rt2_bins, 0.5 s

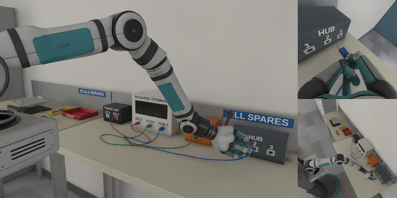R 700 -484 70, 40 -81 -43, -85 -14 -51, 18, tips 0 31 93, -8 1 129, 7 3 143, -10 7 146, 18 7 110. Base. Camera -170 -515 438, 87 45 -21, 46 -89 0

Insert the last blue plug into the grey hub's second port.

0 151 125 112 121 138 145 251 128 128 128 128 128 128 128 128 128 128 128 128 128 128 128 128 128 128
